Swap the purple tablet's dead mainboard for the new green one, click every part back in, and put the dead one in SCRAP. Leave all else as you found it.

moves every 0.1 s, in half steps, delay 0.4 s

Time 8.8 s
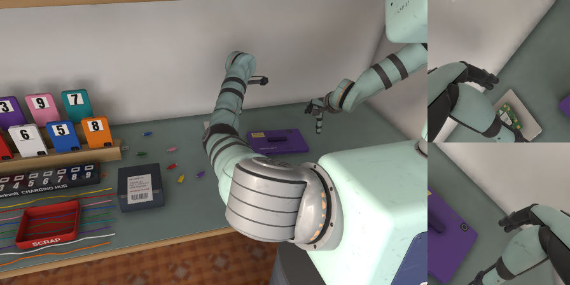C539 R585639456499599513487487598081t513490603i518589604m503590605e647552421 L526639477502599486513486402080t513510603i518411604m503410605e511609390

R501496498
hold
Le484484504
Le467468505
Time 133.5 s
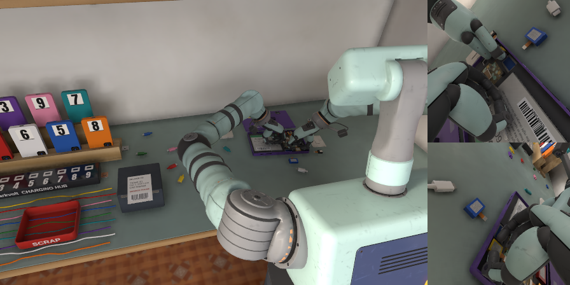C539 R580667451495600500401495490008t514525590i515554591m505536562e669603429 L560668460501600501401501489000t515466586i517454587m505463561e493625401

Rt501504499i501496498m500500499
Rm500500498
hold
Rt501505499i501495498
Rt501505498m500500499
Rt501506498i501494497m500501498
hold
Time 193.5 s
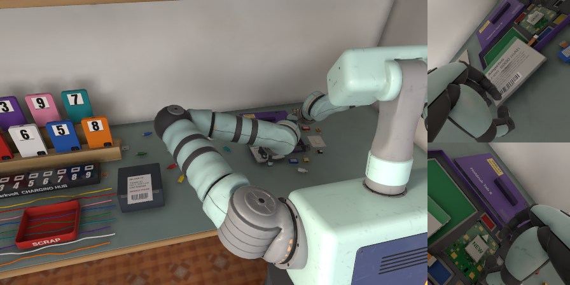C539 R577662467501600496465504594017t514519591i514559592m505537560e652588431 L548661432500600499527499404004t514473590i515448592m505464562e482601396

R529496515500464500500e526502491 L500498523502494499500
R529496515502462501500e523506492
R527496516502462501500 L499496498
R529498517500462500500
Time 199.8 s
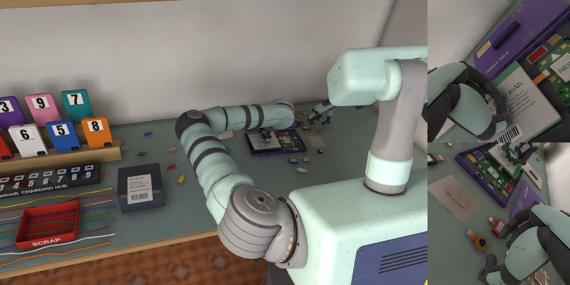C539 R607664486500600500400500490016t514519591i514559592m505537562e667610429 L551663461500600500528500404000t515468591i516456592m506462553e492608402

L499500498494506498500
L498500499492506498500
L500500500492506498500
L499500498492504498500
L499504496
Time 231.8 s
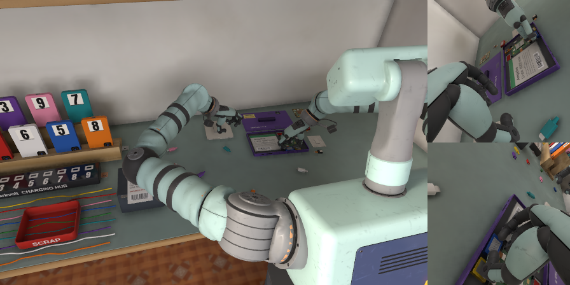C539 R573666453500600499401500484016t514520591i514560592m506536561e662606431 L520650458516598508414518453019t514483590i514438591m506463562e464619379

R551498577t500501500
R553498582500504500500i500499499
R553498582
R551496577502504499500
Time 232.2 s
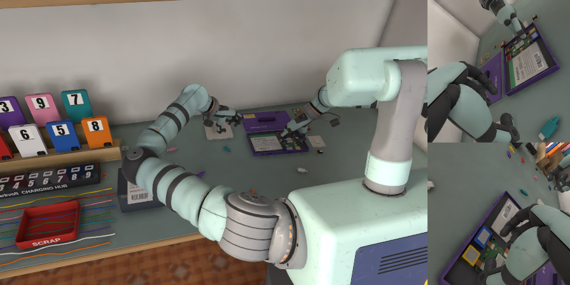C539 R577662460500600500401500486021t514516591i514563592m506536563e663607431 L520650458516598509414518453019t514483590i514438591m506463562e464619379

R545498569502504499500
R534504549
R521508529
R511504513
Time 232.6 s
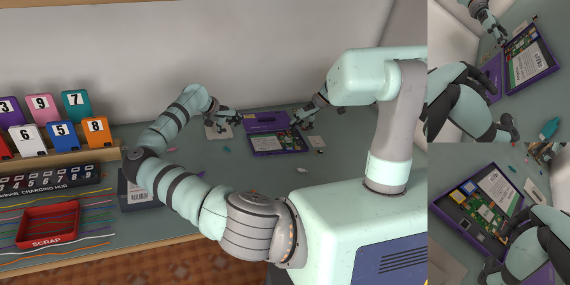C539 R589662478500600499401499488019t514517591i514561591m506536563e661610431 L520650458516598509414518453019t514483590i514438591m506463562e464619379

R504500501500502500500
hold
hold
R501496498
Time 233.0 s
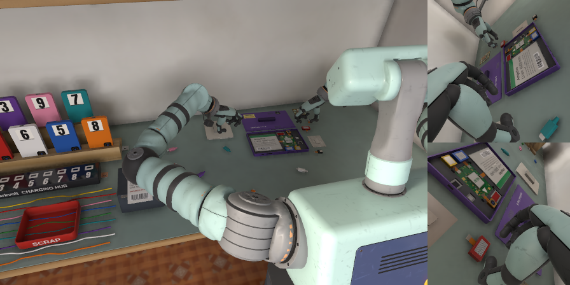C539 R595664488500600500401500489019t514517591i514561591m506536563e658612433 L520650458516598508414518453019t514483590i514438591m506463562e464619379

hold
R500500492i500501500
R501506482
R502510478501502498500
R502514480
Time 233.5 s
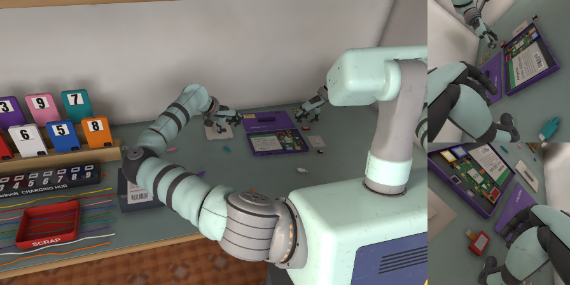C539 R595664489500600500400500490019t514517591i514561591m506536563e658612433 L520650458516598508414518453019t514483590i514438591m506463562e464619379

R502514486
R500508492
R499502498
hold
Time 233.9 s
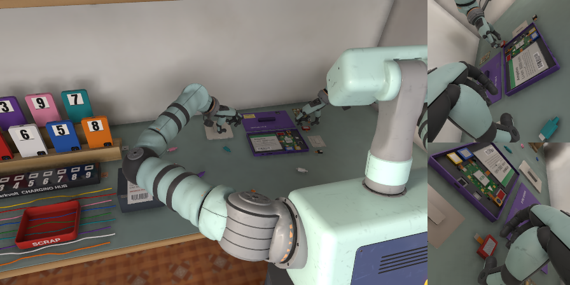C539 R596666485501600500400501491019t514517591i514562591m506536563e661613431 L520650458516598508414518453019t514483590i514438591m506463562e464619379

hold
R501496496
hold
hold
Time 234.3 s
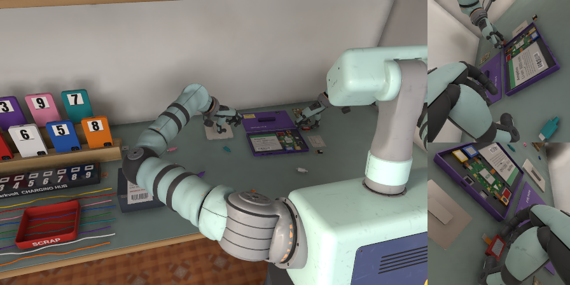C539 R596668485501600500400501491020t514517591i514562591m506536563e661614431 L520650458516598508414518453019t514483590i514438591m506463562e464619379

Rt501505500i501495500
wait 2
Rt500498500i499500500
Rt500501499i500497499m500500499
Rt500502499m500500498
Rt500503499i501496499m500500497
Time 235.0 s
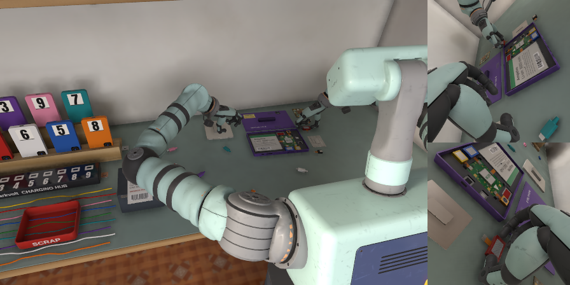C539 R596668485501600500400500491015t514520591i514559591m506536563e662614431 L520650458516598508414518453019t514483590i514438591m506463562e464619379

Rt500504499m500500497
hold
Ri500496499m500500498
hold
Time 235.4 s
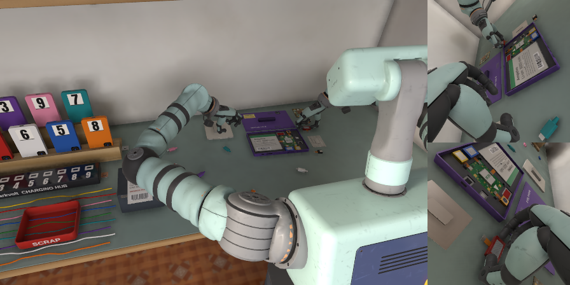C539 R596668485501600500400501491015t514520590i514558591m506536561e661614431 L520650458516598508414518453019t514483590i514438591m506463562e464619379

R501496498
R501492498
R501484498t501505498i501494498m500500499
R501476496
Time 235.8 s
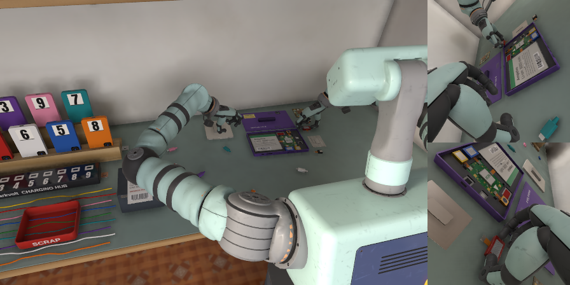C539 R596668485501600500400500491015t514520591i514558591m506536558e661614431 L520650458516598508414518453019t514483590i514438591m506463562e464619379

R490472493t500507498i501493498m500501498
R470474487502498501500
R446482478502496501500t500508497i501492497m500500498
R423490470500494500500
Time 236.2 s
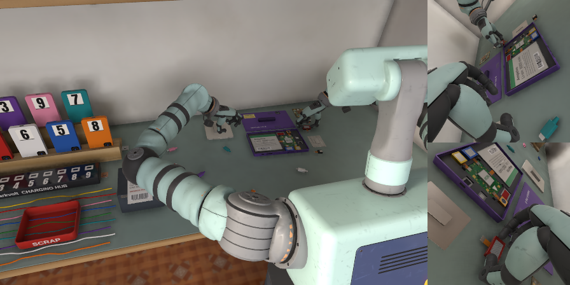C539 R596666485501600500400501491015t514520591i514558591m506536558e662612431 L520650458516598508414518453019t514483590i514438591m506463562e464619379

R416496468500494500500t501510496i502490496m500500498
R420496469500494500500
R434498475
R456504481500498500500
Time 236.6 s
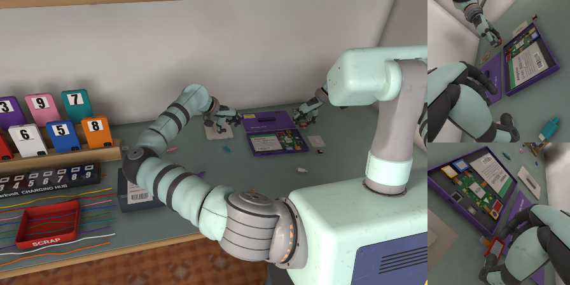C539 R587662481500600500401500489015t514520591i514558592m506537556e657611433 L520650458516598508414518453019t514483590i514438591m506463562e464619379

R477506487502498501500
R493502494501498502500m500501499
R501498498
hold
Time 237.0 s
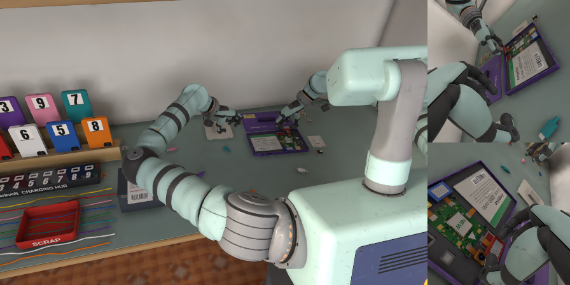C539 R571662476501600500401501485015t514520591i515558592m506537554e648612435 L520650458516598508414518453019t514483590i514438591m506463562e464619379

hold
R501502498496502499500
R501506498494502498500
R502508499
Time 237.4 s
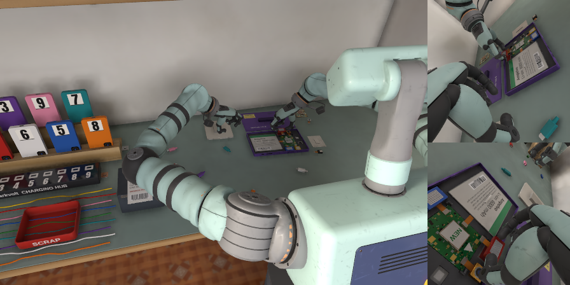C539 R569663475500600501401500484015t514520591i515558592m506538553e648612435 L520650458516598508414518453019t514483590i514438591m506463562e464619379

R503508497
R501506496
R501504496
R501502498
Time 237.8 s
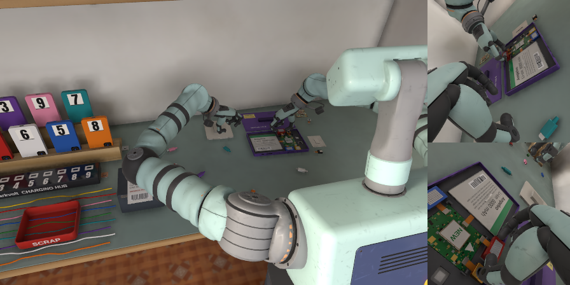C539 R569665475501600498401501485015t514520591i515558592m506538553e647613435 L520650458516598508414518453019t514483590i514438591m506463562e464619379

hold
hold
R501498498t500505498i500495498
Rt499500500i500499500
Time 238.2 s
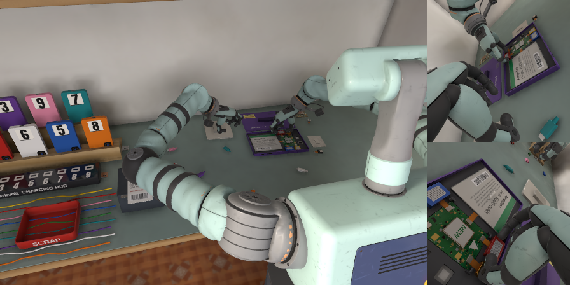C539 R569666475501600498401501485015t514520591i515558592m506538553e647614435 L520650458516598509414518453019t514483590i514438591m506463562e464619379

R501496498t500499500i500501500
R501494498t500498500i500502500
R502490501502500501500
R502486501504498501500t500499500m500499503
R502490501504498501500m500500505
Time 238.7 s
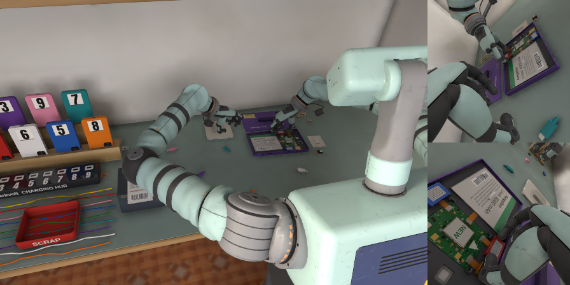C539 R569666475501600498401501485016t514520591i514558592m506538553e647614435 L520650458516598508414518453019t514483590i514438591m506463562e464619379

Rm500500505
Rm500500505
Rm500499504
R501496496t500503500i500497500m500499504
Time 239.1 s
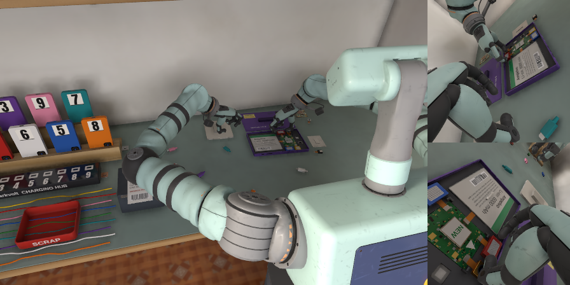C539 R569665476500600500401500484018t514518591i514560592m506538556e647614435 L520650458516598509414518453019t514483590i514438591m506463562e464619379

Rt500505500i500495500
R501494496t500505500i500495500
R501496496i500495500
R501500498t500502500
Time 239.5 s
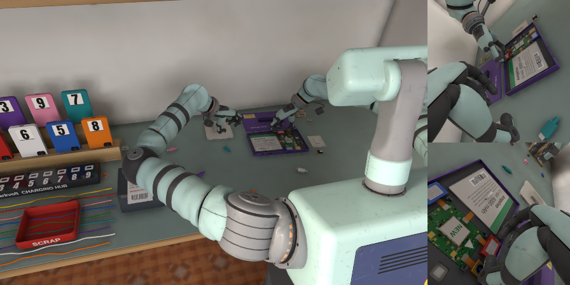C539 R569665476500600500401500484018t514518591i514560592m506537561e647614435 L520650458516598508414518453019t514483590i514438591m506463562e464619379

R501502498t500502500i500498500
R501502498t500502500
Rt500499499i500498499
R501502496t501502498i501495498m500500499
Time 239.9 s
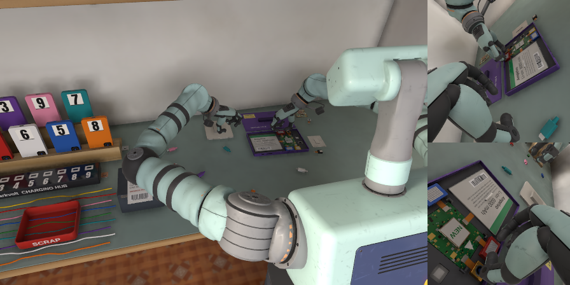C539 R569665476500600500401500484009t514523591i515554592m506537562e647614435 L520650458516598508414518453019t514483590i514438591m506463562e464619379

R501504496t500499500i500499500m499500500
R502506499t500503499i500497499m500500499
R502508499t500501500i500503501m500500501
R502514499i499503502
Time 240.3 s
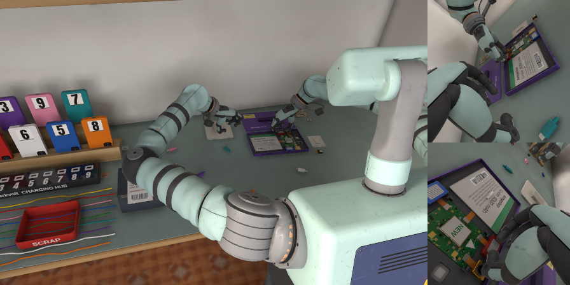C539 R569665476500600500401500484007t514525590i515552591m506537562e647614435 L520650458516598508414518453019t514483590i514438591m506463562e464619379

R502518499t500500501i499504502e492506500
R502522499t500499502i499505503
Rt500499503i499506504
Rt500498504
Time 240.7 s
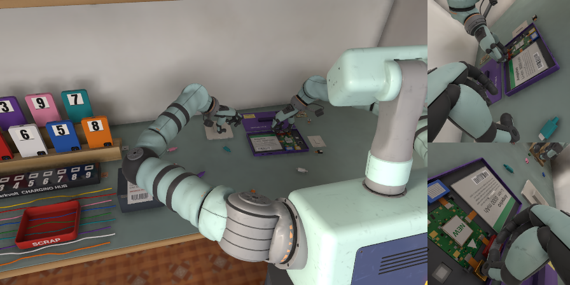C539 R569666475500600500401500484003t515527589i516549590m505537562e647615435 L520650458516598509414518453019t514483590i514438591m506463562e464619379

Ri498507505
Rt500497505i498507506
Rt500493505i498511506
R501512498t500492505i498512506
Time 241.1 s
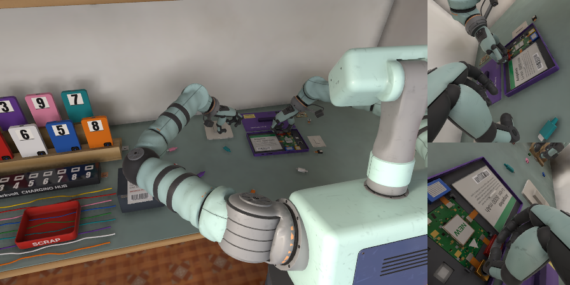C539 R569667475500600500401500485002t515528588i516550589m505537563e646615435 L520650458516598509414518453019t514483590i514438591m506463562e464619379

R501506498t500490504i498513505
R502500499t500490504i497513505
R504494499t500490503i497512504
R502484499
R503476497500504500500i500498499
